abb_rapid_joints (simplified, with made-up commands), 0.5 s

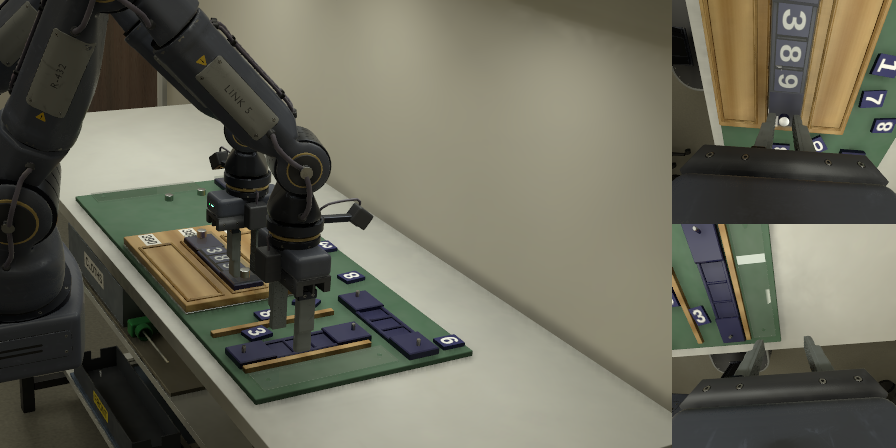R joints 18 15 -12 114 -21 43 -15, 350 -396 105, 0 0 -100, 0 -100 0, 56. L joints -57 63 -29 88 14 47 119, 425 -96 57, 0 0 -100, 100 1 0, 24. Torso joints 468. Base. Camera -213 -1474 726, 46 81 -36, 88 -48 6
T_ROB_R: MoveAbsJ [17.9,14.9,-12.3,114.1,-21.2,43.2,-15.3], v10, fine, tool0;
T_ROB_R: g_MoveTo 56.4;
T_ROB_L: MoveAbsJ [-57.2,62.6,-28.9,87.8,14.0,47.3,119.5], v10, fine, tool0;
T_ROB_L: g_MoveTo 23.7;
Set_torso [468.4];
Set_base [0.0,0.0,0.0];

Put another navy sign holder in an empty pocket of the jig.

T_ROB_R: MoveAbsJ [13.4,22.6,-5.2,107.7,-24.0,46.2,-28.2], v200, fine, tool0;
T_ROB_L: MoveAbsJ [-54.4,54.5,-29.0,93.8,9.1,47.7,108.3], v150, fine, tool0;
T_ROB_L: g_MoveTo 56.7;
